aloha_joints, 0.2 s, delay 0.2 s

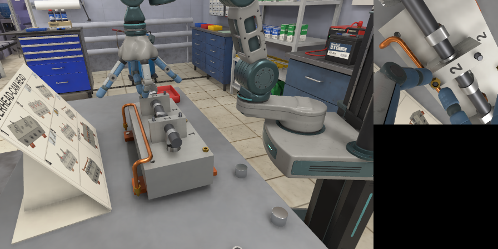R joints 14 -33 11 87 0 82 -104, 576 81 180, 0 0 -100, -55 84 0, 19, tips 0 -19 158, 122 0 140, 0 19 157, -122 0 140. Torso joints 544. Base. Camera 386 738 413, 8 -88 -47, -100 -8 -3
[0.245, -0.572, 0.195, 1.518, -0.002, 1.427, -1.823, 0.12, 0.000, -0.019, 0.158, 0.122, 0.000, 0.140, 0.000, 0.019, 0.157, -0.122, 0.000, 0.140, 0.544, 0.000, 0.000, 0.000]

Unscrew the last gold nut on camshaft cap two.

[0.123, -0.408, 0.160, 1.564, 0.010, 1.416, -0.897, 0.13, 0.000, -0.020, 0.158, 0.124, 0.000, 0.138, 0.000, 0.020, 0.158, -0.124, 0.000, 0.138, 0.544, 0.000, 0.000, 0.000]
